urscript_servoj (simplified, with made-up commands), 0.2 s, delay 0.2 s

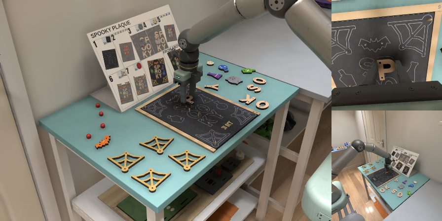R joints 2 51 4 78 -4 51 3, 665 1 831, 0 0 -100, 0 -100 0, 39. Torso joints 492. Base. Camera -42 883 1537, 56 -61 -56, -74 -67 -1
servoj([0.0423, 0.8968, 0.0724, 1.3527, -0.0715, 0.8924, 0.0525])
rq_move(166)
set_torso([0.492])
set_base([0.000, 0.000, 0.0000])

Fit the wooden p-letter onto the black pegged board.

servoj([0.0415, 0.9116, 0.0710, 1.3522, -0.0722, 0.8781, 0.0530])
rq_move(183)
